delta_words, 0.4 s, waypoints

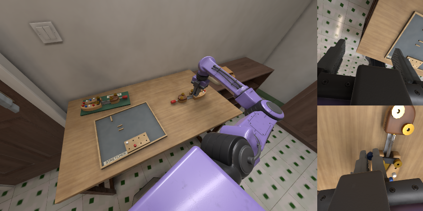R 257 494 544, -1 100 -1, -65 0 76, 12. L -533 277 198, 0 100 0, 78 0 63, 94. Base. Head -39 49. Camera 593, 0 75 66, 100 0 0

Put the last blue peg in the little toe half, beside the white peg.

R right 74 down 18 away 62 tipaway 1 ccw 1 tipright 1 close 12 L right 0 B500500500 E500500
